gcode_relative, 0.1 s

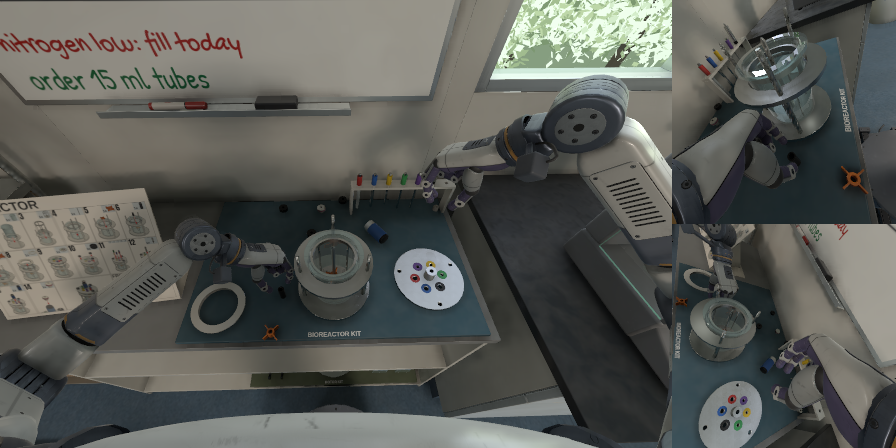R 477 -204 1094, 1 0 -100, 63 77 0, 25, tips 15 27 124, 24 67 125, 6 67 125, -10 40 66, -22 39 60. L 420 142 858, -22 -13 -97, -51 86 0, 20, tips 15 -23 124, 15 -71 125, 6 -44 74, -10 -40 66, -21 -39 59. Base. Head 0 50. Camera 127 0 1438, 64 0 -77, 0 -100 0

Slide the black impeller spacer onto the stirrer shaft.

T2 G91 G1 X0.0 Y0.3 Z-8.1
